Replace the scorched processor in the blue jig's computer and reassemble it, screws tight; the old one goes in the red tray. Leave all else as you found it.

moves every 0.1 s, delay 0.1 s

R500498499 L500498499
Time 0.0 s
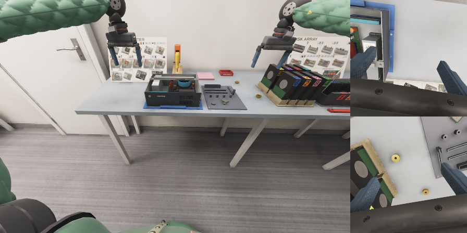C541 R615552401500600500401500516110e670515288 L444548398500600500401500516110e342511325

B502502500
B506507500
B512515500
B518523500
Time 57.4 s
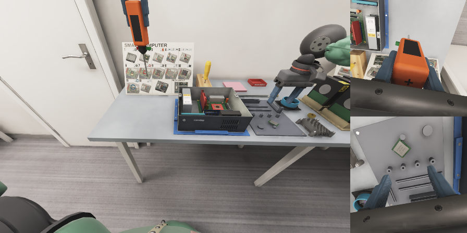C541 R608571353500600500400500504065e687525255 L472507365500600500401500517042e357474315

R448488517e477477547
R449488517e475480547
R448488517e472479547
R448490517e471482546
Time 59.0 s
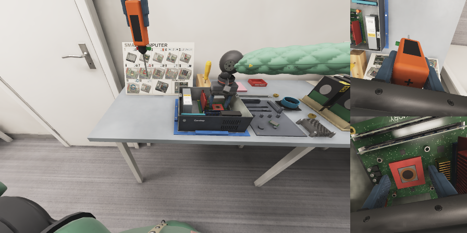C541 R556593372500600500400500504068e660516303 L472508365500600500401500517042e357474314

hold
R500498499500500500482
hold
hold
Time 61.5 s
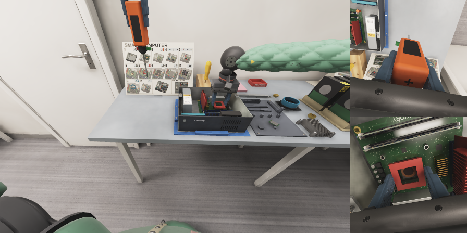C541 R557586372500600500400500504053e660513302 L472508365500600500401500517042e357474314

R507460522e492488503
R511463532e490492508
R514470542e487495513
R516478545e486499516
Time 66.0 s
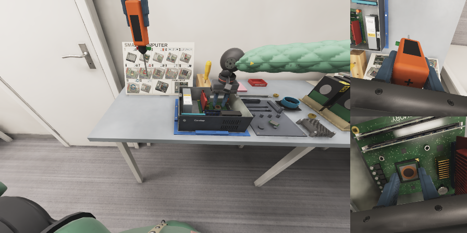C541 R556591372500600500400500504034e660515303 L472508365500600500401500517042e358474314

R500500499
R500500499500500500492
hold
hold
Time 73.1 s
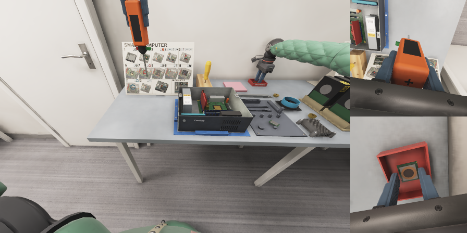C541 R650592446500600500504500600034e648527319 L472508364500600500401500517042e357474314

R489476464500511500500
R486484454500516500500e524485470
R484491450500519500500e525487466
R482495447499519500500e524490466
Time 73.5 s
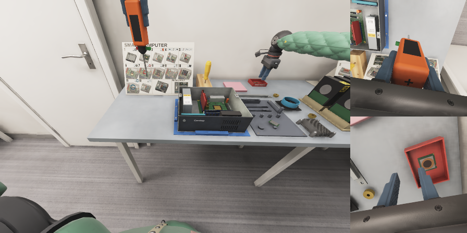C541 R644582432500600501521499598034e661517302 L472507364500600500401500517042e357474314

R482497447499518500500
R481497447499518500500
R482497448499517501500
R482498448500517501500e518499470
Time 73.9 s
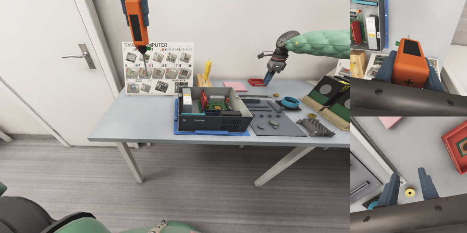C541 R637581411501600501546499589034e671515286 L472507365500600500401500517042e357474314

R483498448500517501500e516498470
R482497447499518500500
R481497447499518500500
R481498449499517500500
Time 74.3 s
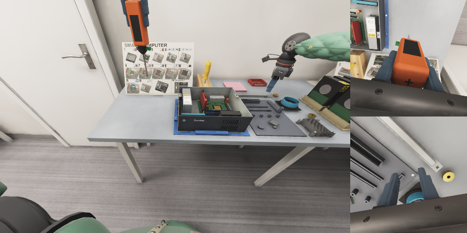C541 R629581390501600501566499575034e679515271 L472507365500600500401500517042e357474314

R482498449499517501500e512504472
R482497448499518501500e511502471
R482497448500518500500
R482499448500519500500
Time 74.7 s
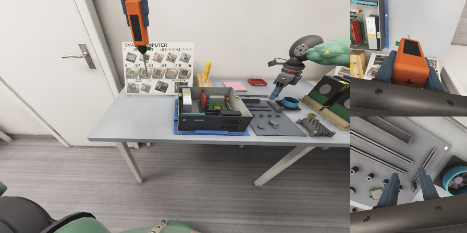C541 R623580372500600501581500559034e683516260 L472507365500600500401500517042e357474315

R482503448499520500500
R484508454499517500500e508510479
R486513461499512500500e507514484
R491514475e506517492
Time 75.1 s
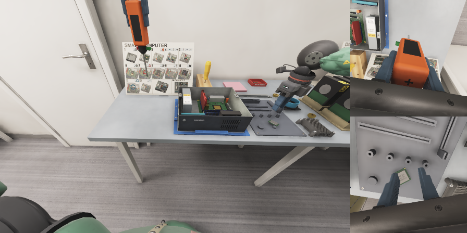C541 R615583350500600501594499535034e688522246 L472507365500600500401500517042e357474315

R495512487499502501500e504516499
R498507496
hold
R499498499
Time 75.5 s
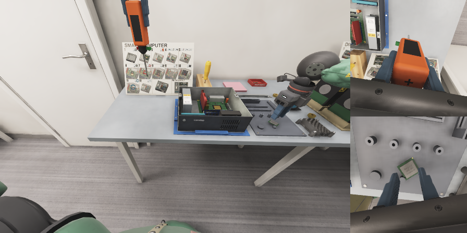C541 R613587345500600500595500532034e689527244 L472507365500600500401500517042e357474315

hold
hold
hold
R499498499500504500500
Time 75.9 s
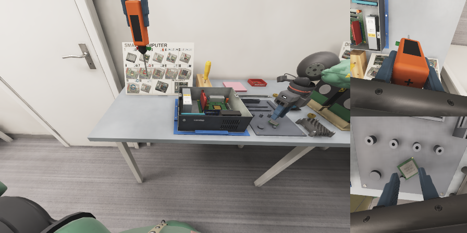C541 R613587345500600500595500532034e689527244 L472507365500600500401500517042e357474315

R499498499500509499500
R499498499500517499500
R499497498500525500500
R499497497500532500500e499498503
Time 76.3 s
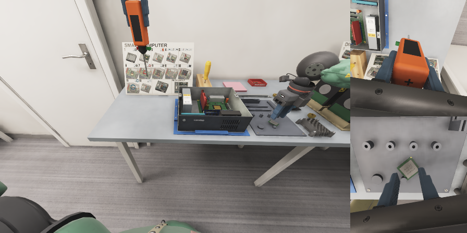C541 R613587345500600500599500515034e689527245 L472507365500600500401500517042e357474315

R499497497500535500500
R499497498501537500500e498495503
R499498498500537500500
R499499498500537500500
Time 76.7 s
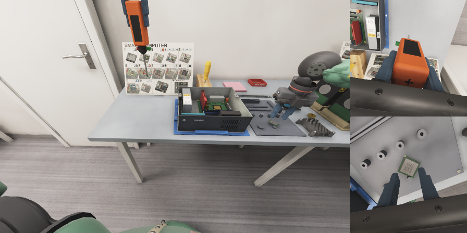C541 R613587344500600500591500459034e689526243 L472507365500600500401500517042e357474315

R499502498500536500500
R499508498500531500500e499499504
R499515498500523500500e499499505
R499518498500513499500
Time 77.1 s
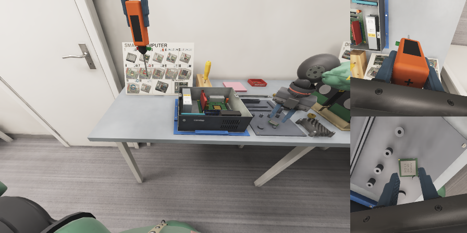C541 R613589344499600500568500426034e689526243 L472507365500600500401500517042e357474315

R499517498e500507507
R499512499e502511505
R499505499500499500493e501510505
R499501499
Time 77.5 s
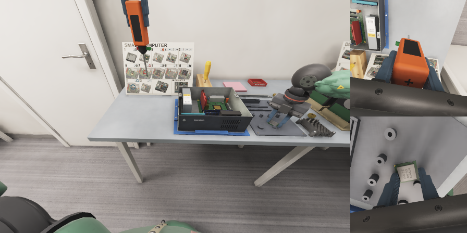C541 R613596344500600500562500422034e690530244 L472507365500600500401500517042e357474315

R499500499500500500500
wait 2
R499496499
R499493499
R499490500
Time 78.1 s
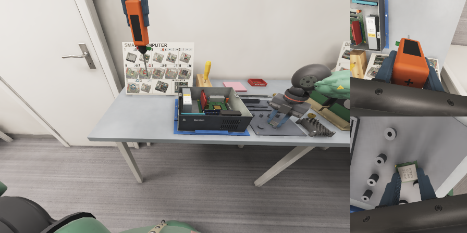C541 R613595344500600500562500422029e690530244 L472507365500600500401500517042e357474315

R499490500
R499493499
hold
hold
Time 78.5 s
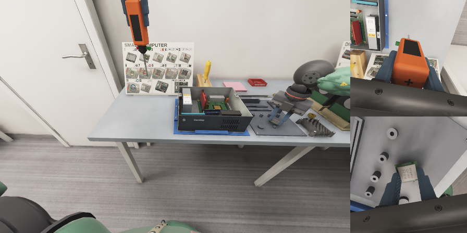C541 R613593344500600500562500422029e690530244 L472507365500600500401500517042e357474315

hold
R499492499
R498484500
R493472503
R487463505500498500500e493481516
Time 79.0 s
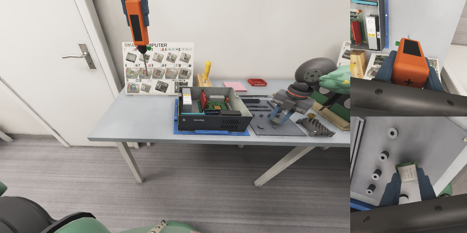C541 R613589344500600500562500422029e690528244 L472507365500600500401500517042e357474315

R483466507500488500500e492479519
R483475507500476500500e492484520
R484484506500467500500e493490519
R486488506500463500500e494492518
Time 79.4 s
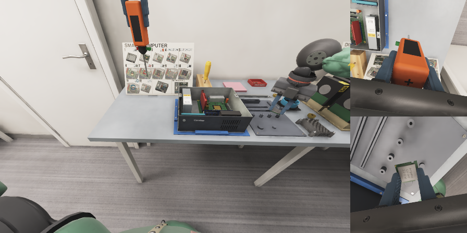C541 R607577347500600500578500438029e687522250 L472507365500600500401500517042e357474315

R486490506500461500500e494492518
R485491506500461500500e493492519
R483492506500460500500e492494521
R482492507500460500500e492494522
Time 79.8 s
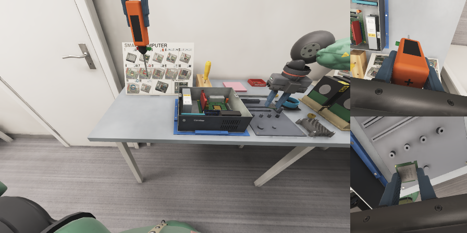C541 R602574349500600500598500481029e685519255 L472507365500600500401500517042e357474315

R482493508500461500500e491494523
R481493509500460500500e490493524
R480495508500460500500e490495524
R480495508500461500500e490496524
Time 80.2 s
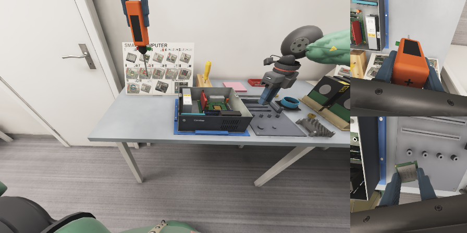C541 R594572354500600499590500544029e682516265 L472507365500600500401500517042e357474315

R479494509500460500500e489497526
R479495509500460500500e489497525
R479495509500459500500e489499525
R480495509500461500500e488498524
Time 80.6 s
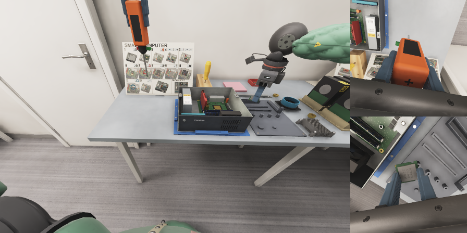C541 R587571357501600499557500582029e679515271 L472507365500600500401500517042e357474315

R479495509500460500500e488499525
R480495509500461500500e488499524
R480495509500460500500e488500524
R480495508500460500500e488501523
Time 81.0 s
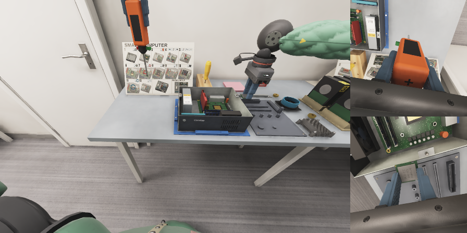C541 R579569361501600500504500600029e674514280 L472507365500600500401500517042e357474315

R481496508500460500500e488504523
R482497508501460500500e488503521
R482499508500460500500e488505522
R483499507500460500500e489505520
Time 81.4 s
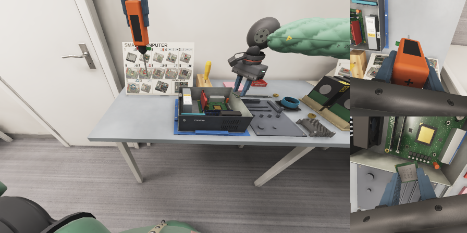C541 R571568365501600500449500586029e670514288 L472507365500600500401500517042e358474314

R485501506500461500500e490507519
R486502506500460500500e492508517
R487503506500460500500e492510517
R487507505500462500500e492511517
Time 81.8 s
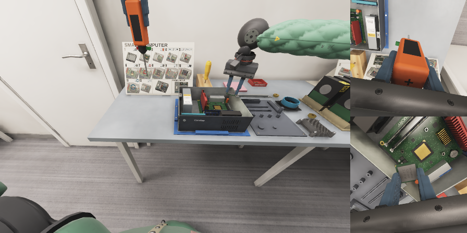C541 R564569369501600501407500538029e666516296 L472507365500600500401500517042e358474314

R484517507501473501500e490512519
R481527508501484501500
R486537506500493500500
R492540503
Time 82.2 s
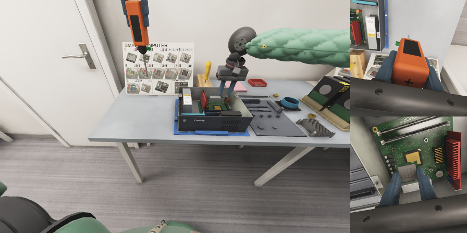C541 R557578372500600501400500504029e663522303 L472508365500600500401500517042e358474315

R497531500
R499520499e499510505
R501508499
hold
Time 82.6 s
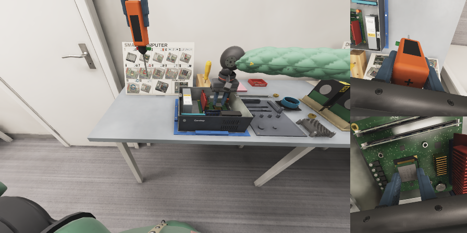C541 R556589373500600501400500504029e662526304 L472508365500600500401500517042e357474314

R500499499
hold
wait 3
R501498499
hold
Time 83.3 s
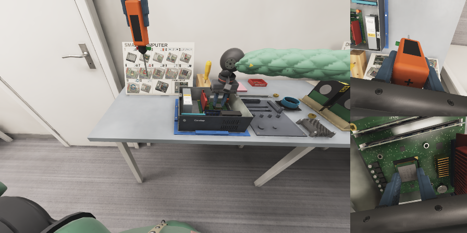C541 R556590373500600501400500504029e662526304 L472507365500600500401500517042e358474314

hold
hold
R500501499500499500500
R500503499
R500504499
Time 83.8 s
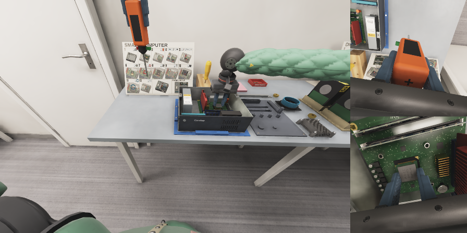C541 R556591373500600501400500503029e663526304 L472507365500600500401500517042e358474314

R500503499
R500502499
R501502499
hold
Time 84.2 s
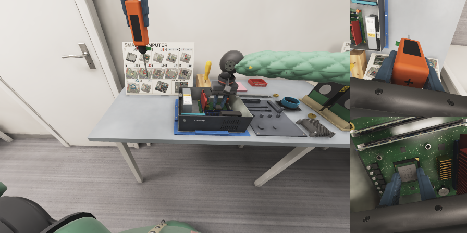C541 R556592373500600501400500503029e663527304 L472507365500600500401500517042e358474314

hold
R500500499499500500506
hold
hold
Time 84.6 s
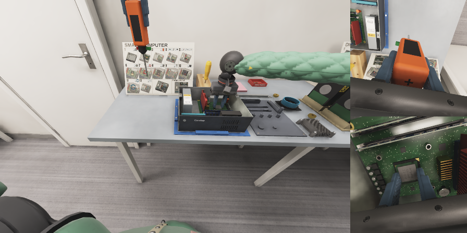C541 R557593373500600500400500503035e662527305 L472507365500600500401500517042e358474314

hold
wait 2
R500494499
R500488499
R500479499
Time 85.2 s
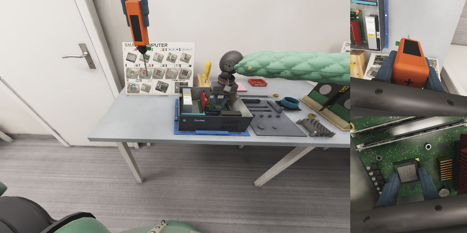C541 R557592373500600500400500503035e662527305 L472508365500600500401500517042e358474314

R500474498
R501479497e497491500
R501491496
R500506497
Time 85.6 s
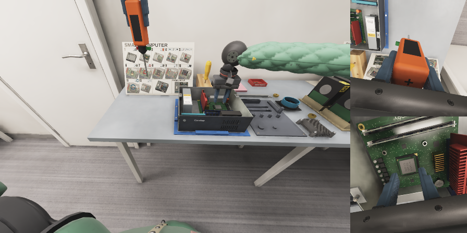C541 R557584372500600500400500503035e662523304 L472507365500600500401500517042e358474314

R500518498
R501521499
R501518499
R500511498
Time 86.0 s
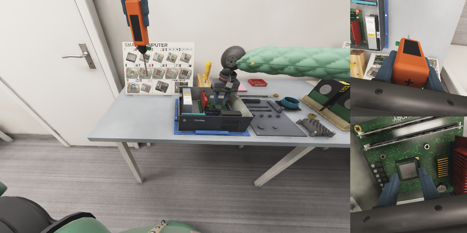C541 R557589372500600500400500503035e663526304 L472507365500600500401500517042e358474314

R500505498
hold
hold
R500500499500500500492
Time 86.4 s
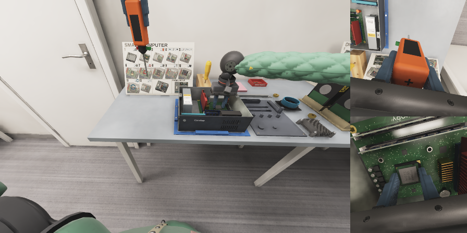C541 R557593372500600500400500503035e663527304 L472507365500600500401500517042e358474314

hold
hold
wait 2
R499499499
R499497499
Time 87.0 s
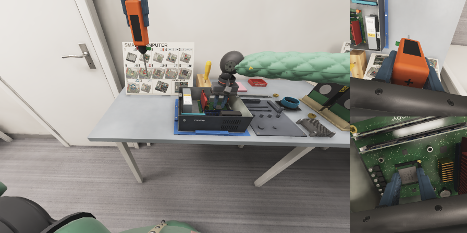C541 R557592372500600500400500503029e663527304 L472507365500600500401500517042e358474314

R500495499
R500494499
hold
hold
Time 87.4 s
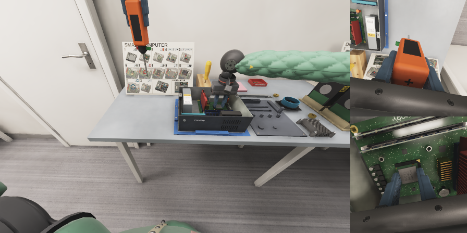C541 R557591372500600500400500503029e663527304 L472507365500600500401500517042e358474314

hold
R499500499500501500500
R499501499
R499501499
R500501499
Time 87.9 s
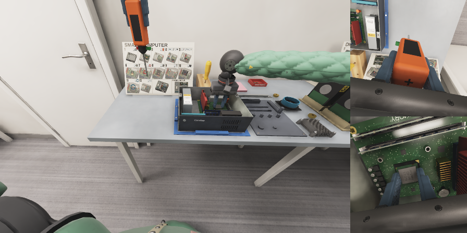C541 R556592372500600500400500504029e663527304 L472507365500600500401500517042e358474314

R500501499
R500501499
hold
hold
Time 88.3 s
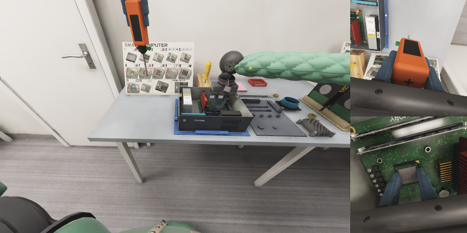C541 R556592372500600500400500504029e663528305 L472507365500600500401500517042e358474314

R500498499500500500497
R500495499
hold
hold
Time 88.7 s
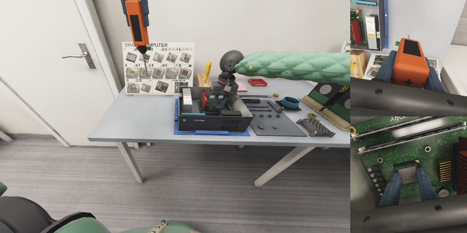C541 R556592372500600500400500504029e663527304 L472507365500600500401500517042e358474314

hold
R500498499
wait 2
R500500499
R500502499e498501503
R500503499
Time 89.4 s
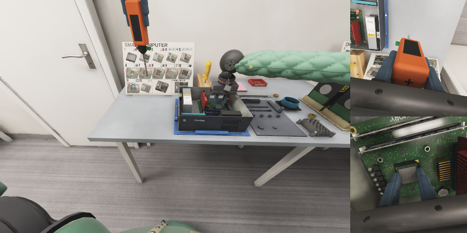C541 R556592372500600500400500504029e663527304 L472507365500600500401500517042e358474314

hold
R500501499
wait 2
R500498499
R500495499
